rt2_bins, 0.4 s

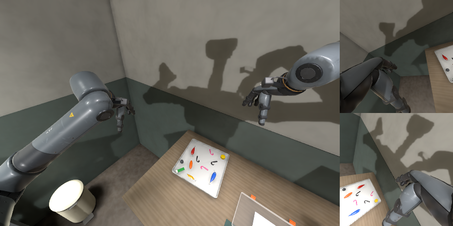R 544 -266 489, 0 0 -100, 100 0 0, 96, tips 17 -13 122, 29 106 123, 6 107 125, -18 107 121. L 523 240 422, 0 0 -100, -100 0 0, 96, tips 17 13 122, 29 -106 123, 6 -107 125, -18 -107 121. Base. Head 6 36. Camera 138 10 755, 81 8 -59, 10 -99 0

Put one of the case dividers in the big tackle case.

0 128 128 128 128 128 128 0 128 128 128 128 128 128 128 128 128 128 128 128 128 128 128 128 128 128 0 128 128 128 128 128 128 128 128 128 128 128 128 128 128 85 128 128
